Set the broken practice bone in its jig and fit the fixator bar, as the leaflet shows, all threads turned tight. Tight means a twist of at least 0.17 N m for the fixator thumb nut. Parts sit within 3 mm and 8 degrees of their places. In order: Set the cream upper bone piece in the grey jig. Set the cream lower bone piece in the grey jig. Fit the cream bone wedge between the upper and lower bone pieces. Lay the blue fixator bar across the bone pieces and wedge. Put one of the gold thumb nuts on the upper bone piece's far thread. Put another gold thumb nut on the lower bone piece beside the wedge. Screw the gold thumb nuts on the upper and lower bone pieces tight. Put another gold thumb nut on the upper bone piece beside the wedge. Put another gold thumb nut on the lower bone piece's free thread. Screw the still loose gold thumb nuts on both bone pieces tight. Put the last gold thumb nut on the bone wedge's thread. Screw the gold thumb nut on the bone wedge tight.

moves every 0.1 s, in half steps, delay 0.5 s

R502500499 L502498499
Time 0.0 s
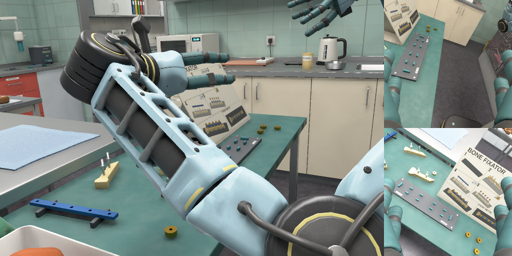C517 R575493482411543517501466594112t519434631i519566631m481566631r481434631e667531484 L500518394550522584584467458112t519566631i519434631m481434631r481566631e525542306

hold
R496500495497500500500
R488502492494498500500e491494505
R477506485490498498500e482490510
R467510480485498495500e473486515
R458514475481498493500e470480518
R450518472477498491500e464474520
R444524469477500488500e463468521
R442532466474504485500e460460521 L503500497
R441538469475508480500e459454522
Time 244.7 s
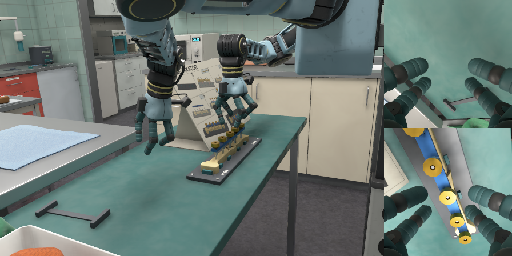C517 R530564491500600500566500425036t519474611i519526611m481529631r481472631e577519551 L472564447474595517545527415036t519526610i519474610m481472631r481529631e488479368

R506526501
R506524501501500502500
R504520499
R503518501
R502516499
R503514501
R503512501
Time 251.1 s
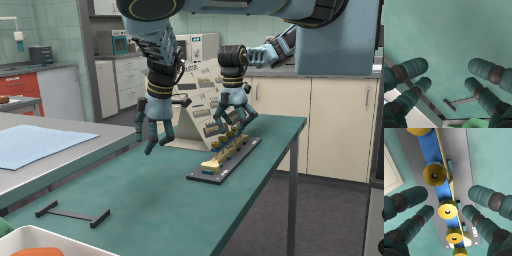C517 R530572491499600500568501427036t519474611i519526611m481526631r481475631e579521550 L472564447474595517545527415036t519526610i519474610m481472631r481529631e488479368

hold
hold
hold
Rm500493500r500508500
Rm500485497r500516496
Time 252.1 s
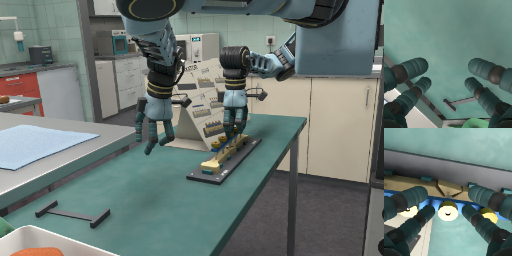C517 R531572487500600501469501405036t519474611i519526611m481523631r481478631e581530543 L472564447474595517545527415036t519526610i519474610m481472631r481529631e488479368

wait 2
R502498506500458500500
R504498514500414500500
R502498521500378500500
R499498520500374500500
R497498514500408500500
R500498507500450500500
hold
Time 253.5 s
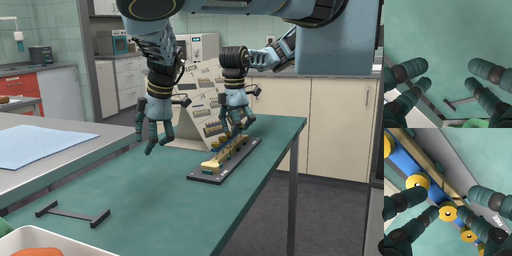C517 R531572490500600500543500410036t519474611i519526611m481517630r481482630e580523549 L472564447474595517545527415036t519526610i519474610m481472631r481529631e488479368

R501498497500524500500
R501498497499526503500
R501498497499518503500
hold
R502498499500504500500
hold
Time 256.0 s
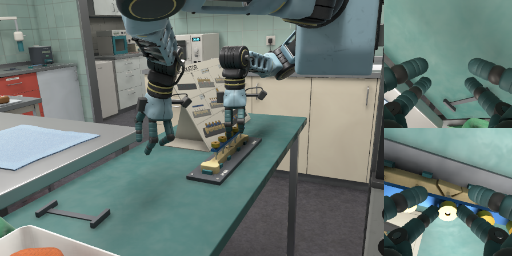C517 R531572487500600500477500403036t519474611i519526611m481517630r481482630e581529544 L472564447474595517545527415036t519526610i519474610m481472631r481529631e488479368

Rm500511500r500489500
Rm500510499r500489499
Rm500509498
R502498499m500508500r500493500
Rm500502501r500500501
Rm500500502r500502501
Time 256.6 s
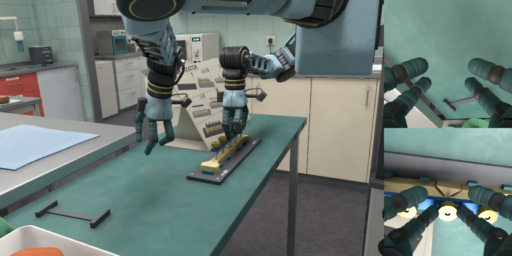C517 R531572486500600501464500407036t519474611i519526611m481517630r481482630e581531542 L472564447474595517545527415036t519526610i519474610m481472631r481529631e488479368

Rm500498501r500503501
Rm500498501
hold
hold
Rr500501500
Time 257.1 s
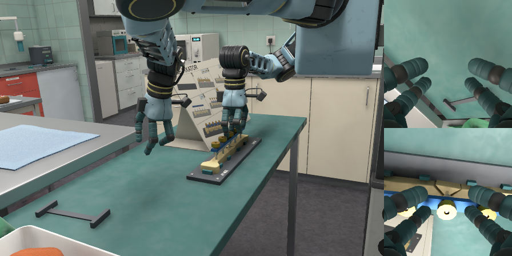C517 R531572486499600501464500407036t519474611i519526611m481528630r481471630e581531542 L472564447474595517545527415036t519526610i519474610m481472631r481529631e488479368

R503500501
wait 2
R504498509500452500500
R505496518500402500500
R504496524499364498500
R500498524499352498500
R494498523499348498500
R490500521500348500500
R485498517500348500500
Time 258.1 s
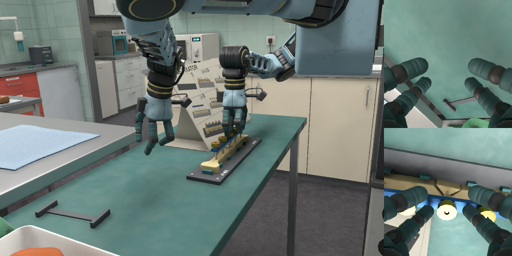C517 R531572487499600501476501403036t519474611i519526611m481526631r481474631e581531543 L472564447474595517545527415036t519526610i519474610m481472631r481529631e488479368

R483500514500348500500
R480498509500348500500
R478498503500348500500
R479498497500348500500
R480500492500348500500
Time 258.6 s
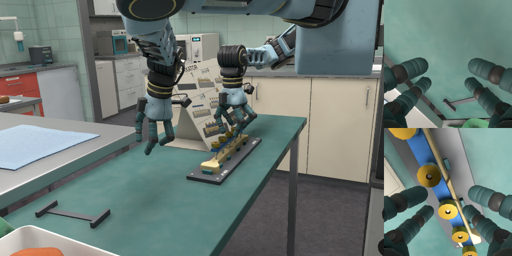C517 R530572492500600500573500431036t519474611i519526611m481526631r481475631e579521550 L472564447474595517545527415036t519526610i519474610m481472631r481529631e488479368

R482502488498346501500
R484502484498354501500
R492502488499396503500
R497500492499444503500
hold
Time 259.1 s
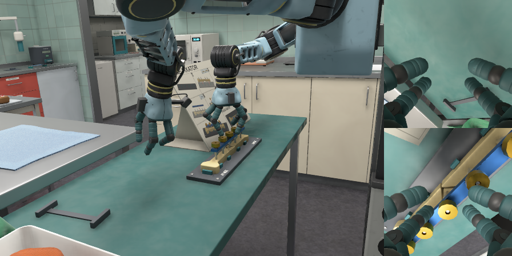C517 R525572493501600500594499533036t519474611i519526611m481526631r481475631e574514552 L472564447474595517545527415036t519526610i519474610m481472631r481529631e488479368

hold
R503498501500500500500
hold
Rm500490501r500508502
Rm500481494r500518494
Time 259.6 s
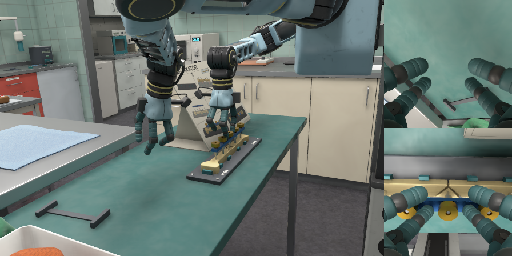C517 R522572490500600500544500590036t519474611i519526611m481526631r481475631e569509551 L472564447474595517545527415036t519526610i519474610m481472631r481529631e488479368

R503500501m500481494r500519494
Rm500482493r500518493
Rm500482493r500518493
hold
hold
hold
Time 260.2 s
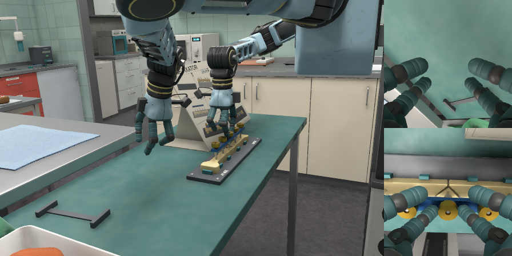C517 R522572490500600500543500590036t519474611i519526611m481518631r481482631e569509551 L472564447474595517545527415036t519526610i519474610m481472631r481529631e488479368

hold
hold
R506498506500548500500
R511498512500596500500
R517498515500636500500
R519498514500640500500
R516500509500604500500
R509500503500558500500
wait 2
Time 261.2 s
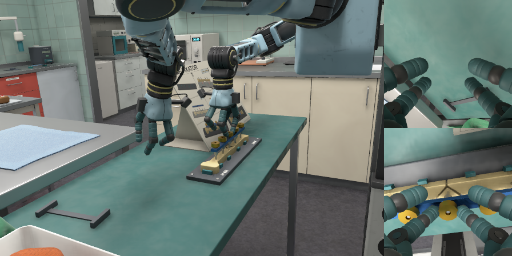C517 R523572491500600500569500573036t519474611i519526611m481517630r481483630e570510551 L472564447474595517545527415036t519526610i519474610m481472631r481529631e488479368

hold
R502498499
R504498499500520500500
R512498499500558500500
R514500500500572500500e511510502
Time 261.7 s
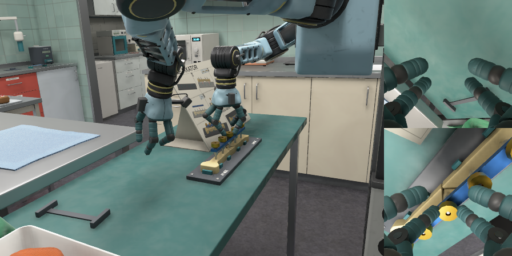C517 R525572493500600500597500525036t519474611i519526611m481517630r481483630e574514552 L472564447474595517545527415036t519526610i519474610m481472631r481529631e488479368

R512500499500556500500
R506498501500528500500
R503498501
hold
hold
R508500497500540500500
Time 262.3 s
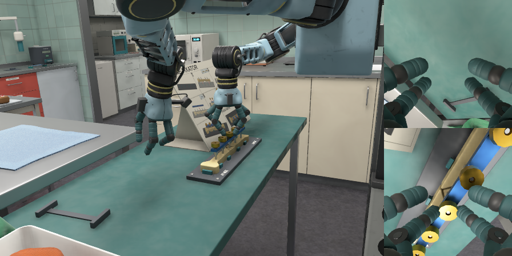C517 R527572493500600500600500498036t519474611i519526611m481517630r481483630e575515552 L472564447474595517545527415036t519526610i519474610m481472631r481529631e488479368

R512500497500572500500
R512500497500572500500
hold
hold
hold
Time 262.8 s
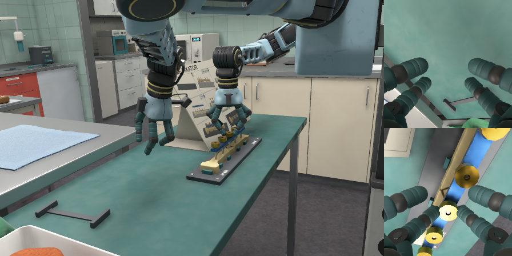C517 R527572493500600500600500490036t519474611i519526611m481517630r481483630e575515552 L472564447474595517545527415036t519526610i519474610m481472631r481529631e488479368

hold
Rm500502499r500497499
Rm500512499r500489499
Rm500511499
Rm500512499r500488499
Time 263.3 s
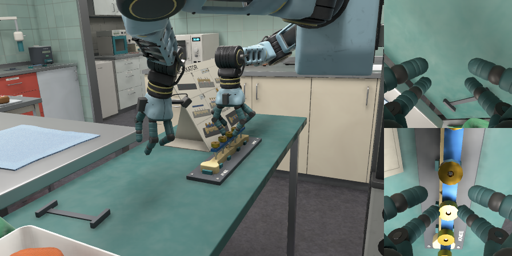C517 R528572492500600500591500457036t519474611i519526611m481518630r481483630e577518551 L472564447474595517545527415036t519526610i519474610m481472631r481529631e488479368

Rm500506501r500493501
Rm500501501r500498501
Rm500498501r500501502
Rm500497501
hold
hold
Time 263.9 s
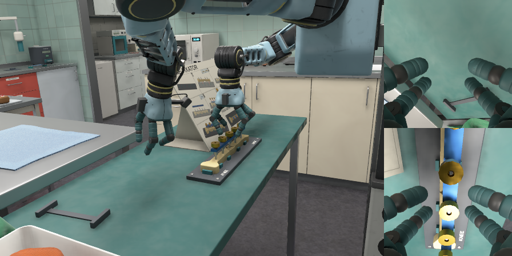C517 R528573492500600500590500457036t519474611i519526611m481530629r481472629e577518551 L472564447474595517545527415036t519526610i519474610m481472631r481529631e488479368

R505468521502500503500
R506436544503500505500
R508400569506500508500
R508382584507500510500
R508372591508500512500
R509370595509500511500
R510372597509500511500
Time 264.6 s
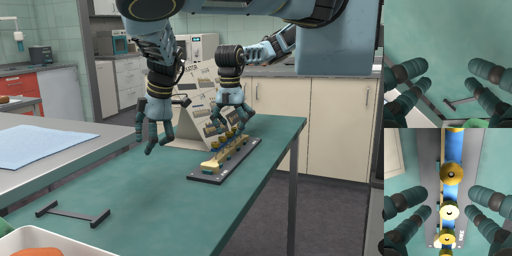C517 R528570494500600501590501457036t519474611i519526611m481528631r481471631e577517552 L472564447474595517545527415036t519526610i519474610m481472631r481529631e488479368

R510380604509500511500
R510408619511500512500
R510442638512500514500
R513482648513502515500
R513512648514502517500
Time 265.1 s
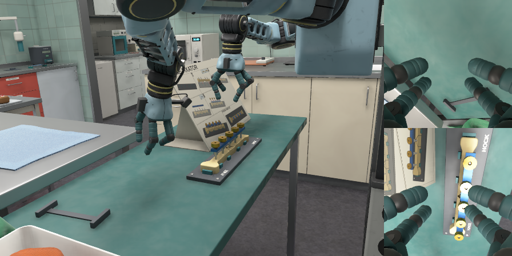C517 R529546511492600505590510457036t519474611i519526611m481528631r481471631e585505562 L472564447474595517545527415036t519526610i519474610m481472631r481529631e488479368

R512526636513500515500
R510528616513500513500
R508520577
R504510538506500506500
R502504511
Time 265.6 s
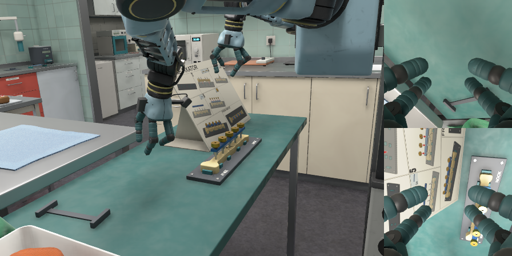C517 R531532538482598512588521458036t519474611i519526611m481528631r481471631e603495568 L472564447474595517545527415036t519526610i519474610m481472631r481529631e488479368

hold
hold
hold
hold
hold
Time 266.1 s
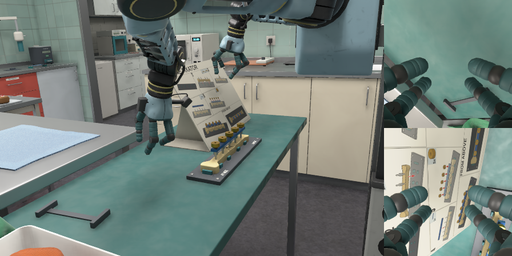C517 R532536557475595518587530460036t519474611i519526611m481528631r481471631e619492567 L472564447474595517545527415036t519526610i519474610m481472631r481529631e488479368

R499498496
hold
hold
hold
hold
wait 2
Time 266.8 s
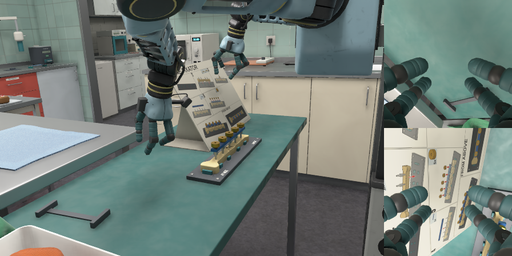C517 R532536557475595518586530460036t519474611i519526611m481528631r481471631e619491567 L472564447474595517545527415036t519526610i519474610m481472631r481529631e488479368

hold
hold
hold
hold
hold
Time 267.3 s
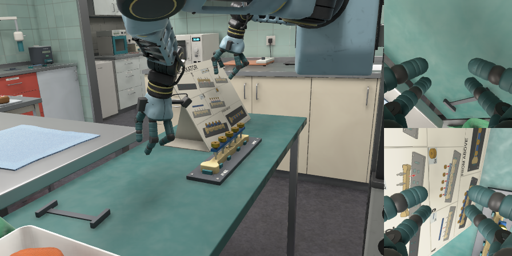C517 R532536556475595518586531460036t519474611i519526611m481528631r481471631e619492567 L472564447474595517545527415036t519526610i519474610m481472631r481529631e488479368

hold
hold
hold
hold
hold
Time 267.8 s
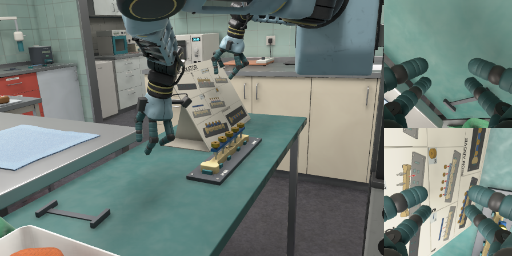C517 R532536556475595518586531460036t519474611i519526611m481528631r481471631e619492567 L472564447474595517545527415036t519526610i519474610m481472631r481529631e488479368

done
